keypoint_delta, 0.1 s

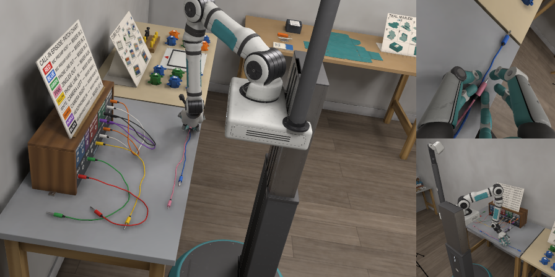R 69 1138 1849, 0 75 66, 95 21 -24, 36, tips 0 -25 147, 24 -8 146, 15 21 146, -17 21 146, -25 -7 146. Camera 1169, 7 55 83, 99 -13 0

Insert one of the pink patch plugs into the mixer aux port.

R501503499504501498495499500t500500500i500500500m500500500r502499500l501500500
